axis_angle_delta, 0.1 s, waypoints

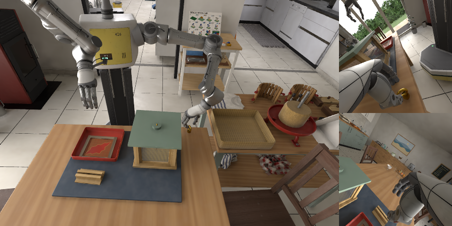R 536 -119 326, 32 -1 -95, 95 -2 32, 49, tips 13 18 134, 25 83 136, 7 83 136, -12 84 132. L 526 379 74, 0 0 -100, 3 100 0, 35, tips 14 -25 134, 25 -76 135, 6 -76 135, -11 -76 131. Base. Camera 1247 -18 859, -71 25 -66, 29 95 6

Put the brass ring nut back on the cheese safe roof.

right position: 0.0 0.0 0.0; rotation: -0.41 0.86 -0.31 0.1; gripper: 4.9; thumb: 0.0 0.0 0.0; index: 0.0 0.0 0.0; middle: 0.0 -0.1 0.0; ring: 0.0 0.0 0.0
left position: 0.1 0.1 -3.3; rotation: 0.67 -0.69 0.29 0.4; gripper: 3.5; thumb: 0.0 0.0 0.0; index: 0.0 0.0 0.0; middle: 0.0 0.0 0.0; ring: 0.0 0.0 0.0
base: 0.0 0.0 0.0
